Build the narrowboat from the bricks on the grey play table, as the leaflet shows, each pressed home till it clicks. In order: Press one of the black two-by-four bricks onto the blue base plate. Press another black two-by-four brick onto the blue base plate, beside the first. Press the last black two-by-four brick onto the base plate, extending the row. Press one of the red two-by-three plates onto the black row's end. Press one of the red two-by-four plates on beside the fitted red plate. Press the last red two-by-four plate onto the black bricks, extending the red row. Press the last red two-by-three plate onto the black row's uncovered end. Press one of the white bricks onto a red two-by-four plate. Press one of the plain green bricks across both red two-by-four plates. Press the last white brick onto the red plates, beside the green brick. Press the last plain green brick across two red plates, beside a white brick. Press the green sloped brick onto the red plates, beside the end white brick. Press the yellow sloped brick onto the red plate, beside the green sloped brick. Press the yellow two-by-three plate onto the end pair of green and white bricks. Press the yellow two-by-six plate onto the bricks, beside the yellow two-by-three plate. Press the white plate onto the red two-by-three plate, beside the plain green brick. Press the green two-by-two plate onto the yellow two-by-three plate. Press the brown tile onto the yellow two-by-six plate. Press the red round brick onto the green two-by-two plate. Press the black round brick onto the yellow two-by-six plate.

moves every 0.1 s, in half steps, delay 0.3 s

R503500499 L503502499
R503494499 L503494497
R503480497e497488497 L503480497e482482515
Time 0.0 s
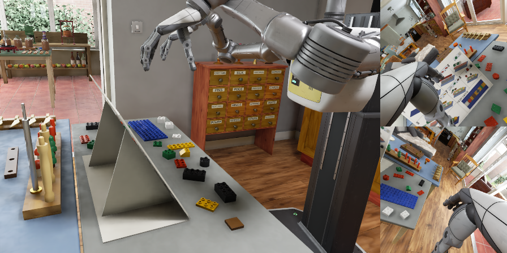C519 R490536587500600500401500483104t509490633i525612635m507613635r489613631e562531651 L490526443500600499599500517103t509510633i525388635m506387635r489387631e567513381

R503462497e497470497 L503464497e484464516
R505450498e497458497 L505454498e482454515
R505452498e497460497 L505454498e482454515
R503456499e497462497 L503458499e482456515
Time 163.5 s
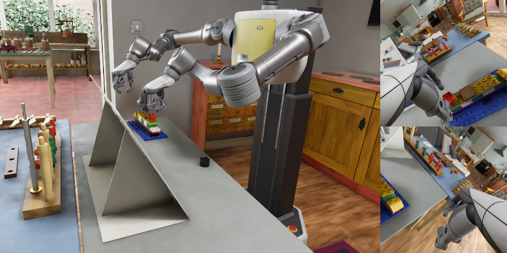C519 R430576575500600500427500432015t516529622i518572623m507547580r489544571e480519673 L470580515494600503586503551015t516472622i518427624m507453580r489456571e541540447

L552502436503504500500e540496458
L562508424504504501500e558494447
L567510418504506501500e570492442
L571514414504506501500e580492443
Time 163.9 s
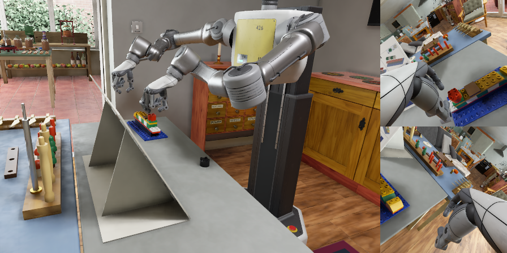C519 R430576575500600500427500432015t516529622i518572623m507547580r489544571e481519673 L474579510494600504587503550015t516472622i518427624m507453580r489456571e546540441

L571514414503506500500
L570516415504506498500
L569518414506506500500
L570520412504506501500e600474463
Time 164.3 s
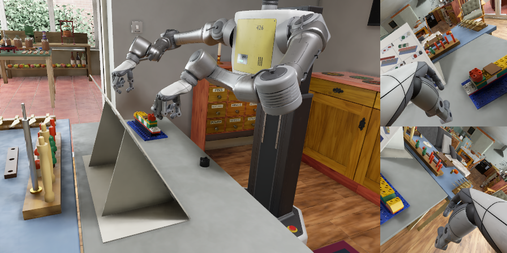C519 R430576575500600500427500432015t516529622i518572623m507547580r489544571e481519673 L487581494493600507588503547015t516472622i518427624m507453580r489456571e566538426

L571522414504504501500e596466470
L569526417506504500500e592464478
L566530420504506498500e587470486
L558532429503504500500e570474493
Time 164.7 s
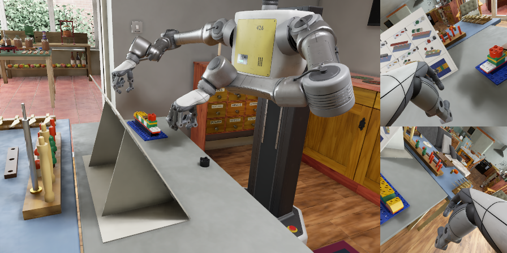C519 R430576575500600500427500432015t516529622i518572623m507547580r489544571e481519673 L501584476494599510591501542015t516472622i518427624m507453580r489456571e592534415

L548534441503504500500
L530534463
L516532482501500501500
L505520494
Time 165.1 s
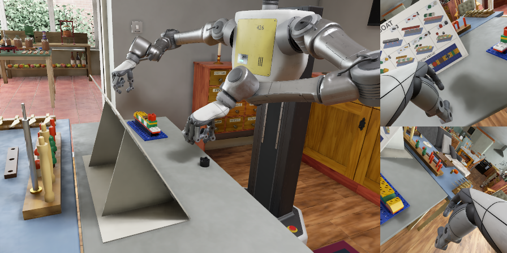C519 R430576575500600500427500432015t516529622i518572623m507547580r489544571e481519673 L515589460495599513592500539015t516472622i517427624m507453580r489456571e616526411

hold
L503502500500500500500
hold
L503504497
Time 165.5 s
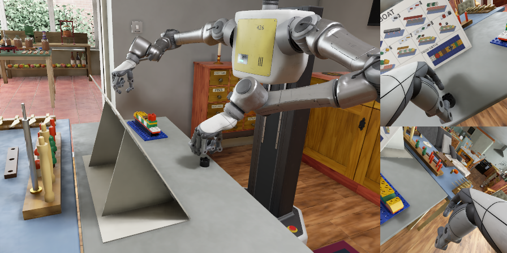C519 R430576575500600500427500432015t516529622i518572623m507547580r489544571e481519673 L518595455494599514592500538015t516472622i517427624m507453580r489456571e622525412

L503518497
L501532499t500498500i500502500
L503528500t501495500i501505500
L503514500t501495500i501505500
Lt501495500i501505500
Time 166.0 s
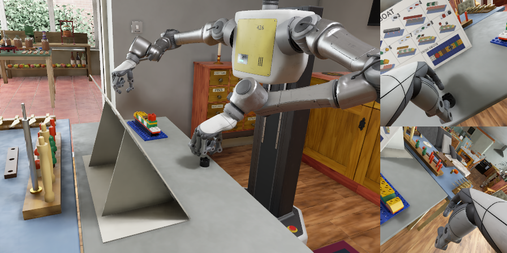C519 R430576575500600500427500432015t516529622i518572623m507547580r489544571e481519673 L519596455494599514592500538015t516472622i517427624m507453580r489456571e622526412

Lt501495500i500505500
Lt500500499i500505500
Lt500499500i500501500
Lt501494498i501504498m500500499r500500499
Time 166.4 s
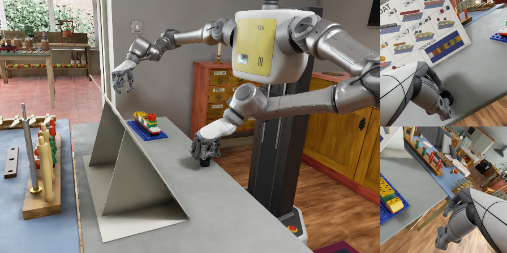C519 R430576575500600500427500432015t516529622i518572623m507547580r489544571e481519673 L519599455494599514592500538008t517467622i519432624m507453580r489456571e622529412

Lt501493498m500500497r500500498
L501500499t501493498i501505498m500500496r500500497
L501490499t501492498r500500497
L497476503t501492498i501507497m500500497r500500497
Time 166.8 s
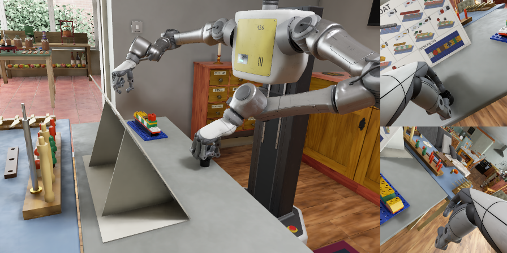C519 R430576575500600500427500432015t516529622i518572623m507547580r489544571e481519673 L519599455494599514592500538006t517466622i519434624m507453580r489456571e622529412

L485464514496500499500t501492497i501508496m500500497r500500497
L469460526490500496500t501491497i502509496m500500497r500500497
L447460544487500494500t501490497i502510496m500500497r500499497e378512499
L433460558487500494500t501489496i502511495m500500497r500499497e350518509
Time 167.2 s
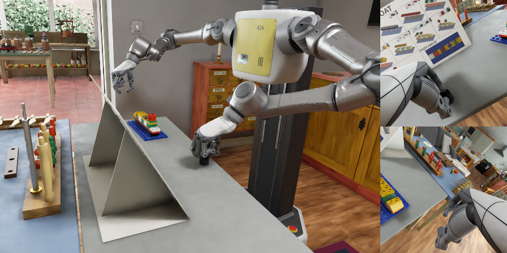C519 R430576575500600500427500432015t516529622i518572623m507547580r489544571e481519673 L518597455494599514592500538005t517465622i519434624m507453575r489456567e622527412

L427460567488500495500t501489496m500500497e340520521
L429464571490500496500t501488496i502512494m500499497r500499498e342518531
L431464572t501488496e349514540
L431466575t501488496r500499499e354510550
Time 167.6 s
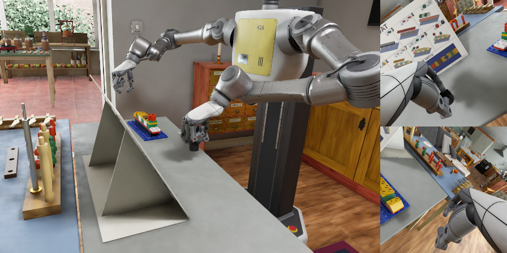C519 R430576575500600500427500432015t516529622i518572623m507547580r489544571e481519673 L508588463498600506592500538005t517465622i519434624m507453571r489455563e604528412

L434468578500498500500t501488496e360508558
L437470580t501488496m500500499e364502566
L440474583499498501500t501488496e370500574
L441478584500496503500t501488496e377502581
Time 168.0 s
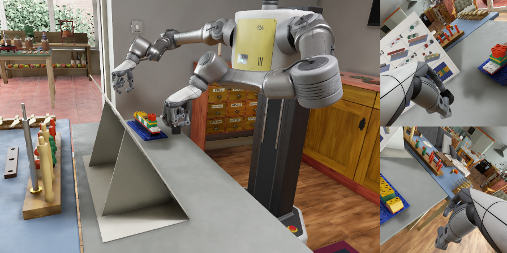C519 R430576575500600500427500432015t516529622i518572623m507547580r489544571e481519673 L493580479500600501592500538005t517464623i519434624m507452568r489454561e578531418

L444482587501496501500t501488496e385502587
L444488590503496503500t501488495e394504593
L449494591504496504500t501488495e404504596
L452500593507496504500t501488495e414510600
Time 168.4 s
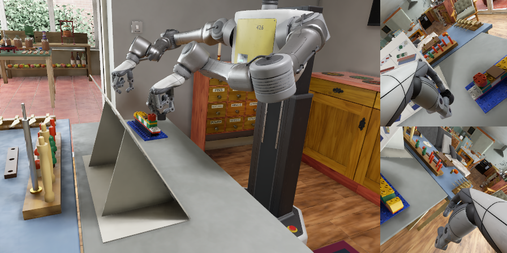C519 R430576575500600500427500432015t516529622i518572623m507547580r489544571e481519673 L479575496500600501591500541005t517464623i519434624m507452567r489454561e556531429

L454508593510494506500t501488496e426514598
L459516592512494508500t501488496i502513494e438520597
L466524580512494508500t501488496e451522588
L475530564510496506500t501488496
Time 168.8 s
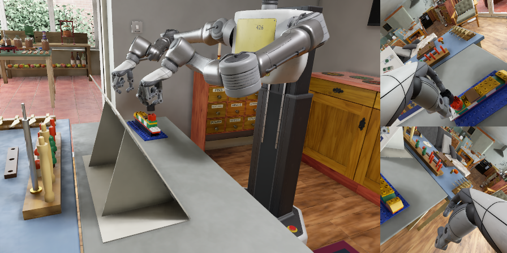C519 R430576575500600500427500432015t516529622i518572623m507547580r489544571e481519673 L467573516499600504590500543005t517464622i519434624m507452567r489454561e539533445

L485532541507498504500t501488496
L494528522504498504500t501488495
L499518504t501487495
L503508500t501487495
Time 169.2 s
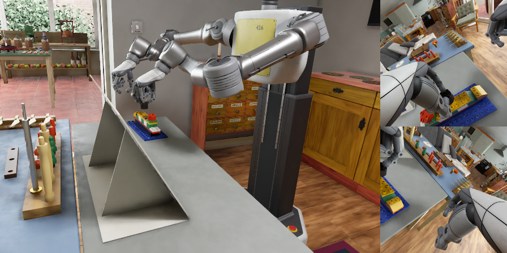C519 R430577575500600500427500432015t516529622i518572623m507547580r489544571e480519673 L459577533494599511588500547005t517465623i519434624m507452567r489454561e531537459

L503504497t501488496
Lt501488496
Lt501488496
Lt501487495
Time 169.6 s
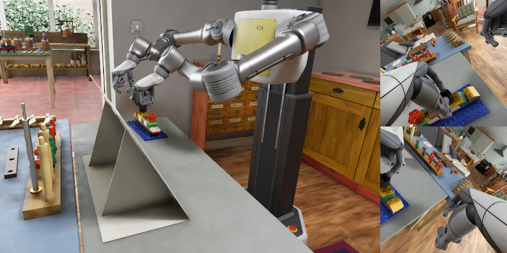C519 R430576575500600500427500432015t516529622i518572623m507547580r489544571e480519673 L458581536493599513588500548005t517465623i519434624m507452567r489454561e531540462

hold
L506504500499494499500
L508508500497488500500
L507510498
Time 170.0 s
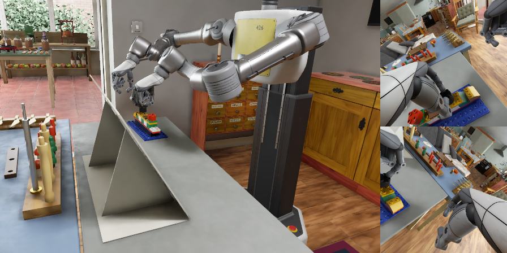C519 R430576575500600500427500432015t516529622i518572623m507547580r489544571e480519673 L458581536493599513588500548005t517465623i519434624m507452567r489454561e531540462

L504510498
L503508497
L504508498
L503510500
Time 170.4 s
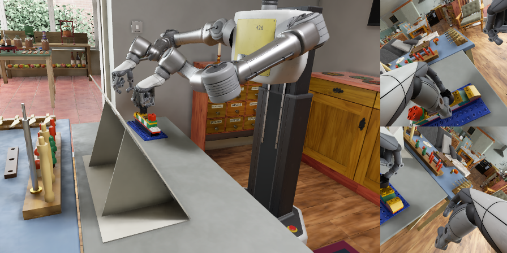C519 R430576575500600500427500432015t516529622i518572623m507547580r489544571e480519673 L459583536492599511585501552005t517465623i519434624m507452567r489454561e531541463

L504514501t501491497i501509496
L504522501t500497499i500503499
L506528500500500497500t500501500i500500501
L506526500i500499500
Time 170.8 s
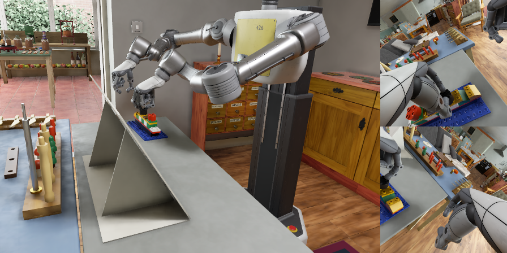C519 R430576575500600500427500432015t516529622i518572623m507547580r489544571e480519673 L459584536492599511585501553005t517465623i519434624m507452567r489454561e531542464

L506520500t500501501i500499501
L506510500t500502501i500498501
L503498500t499506502i500495502e483488522
L501494499500500500500t499509501i499492502m500501505r500502504
L501494499t498509501i498492501m500502508r500503507
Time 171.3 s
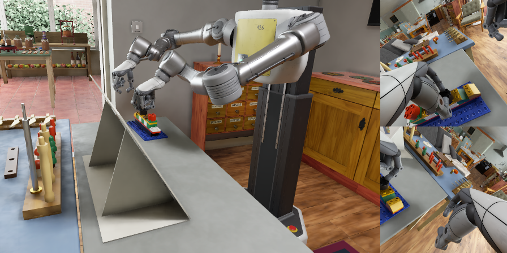C519 R430576575500600500427500432015t516529622i518572623m507547580r489544571e480519673 L459585536492599511585501553006t517465621i519433622m507452567r489454561e531543464

L504494498t500503500i499498500m500502508r500502507
L504492498t500499500m500500507r500501506
L503486500i500502500
L503484500m500499503r500500502
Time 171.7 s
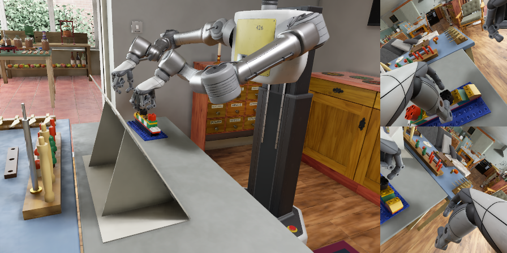C519 R430577575500600500427500432015t516529622i518572623m507547580r489544571e480519673 L458585536493599511585501553017t516472623i518426624m507453572r489456565e531542464

L503488500
hold
Lr500500501
hold
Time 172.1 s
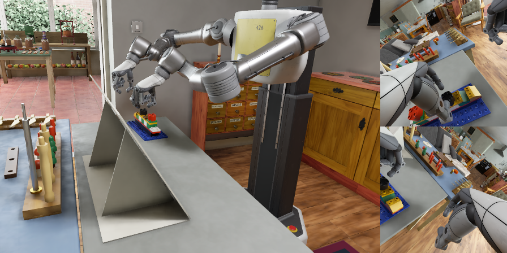C519 R430576575500600500427500432015t516529622i518572623m507547580r489544571e480519673 L459582536493599511585501553015t516472623i518427624m507453579r489457571e530541464

Rt500498500i500502500 L504498498t500501500i500499500
Rt499495500i499506500 L505488497t499504499i499496499
Rt499492500i499509500 L508476494t500501500i500499500
Rt498490502i499510502 L518460489t500503500i500497500e481466507
Rt497489506i499510506 L529446483t499506500i499495500e478438491
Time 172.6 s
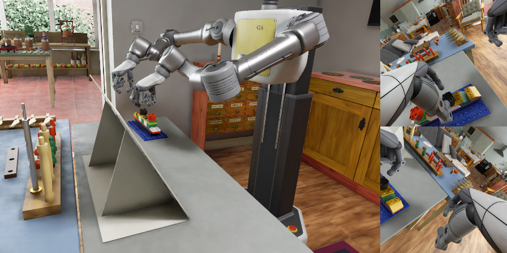C519 R430576575500600500427500432016t516528622i518574624m507547580r489544571e480519673 L459581536493599511585501553016t516472623i518426624m507453580r489457572e530541464

Rt498490507i500510508 L540434476t498509501i499491501e485440484
Rt498492505i500506505 L548430470t498510505i499490505e492454485
Rt499494503i500502502 L547436472t497510508i500493507e491454489
Rt500498501 L541448475t498510506i500494506e489436485
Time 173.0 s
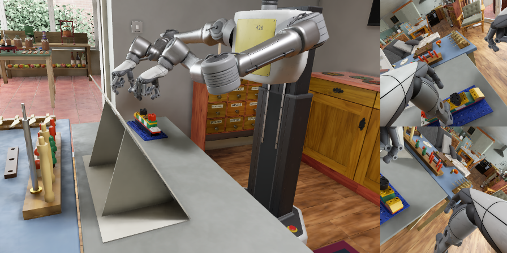C519 R430576575500600500427500432036t513515626i516587628m507547580r489544571e480519673 L463571534492599511585501553024t515478622i517421624m507453580r489457572e530534460

L530462481t499504502e484434497
Rt500502500 L522474487t500501501i500498501e483450507
L512488492e483472517
Lt500499500
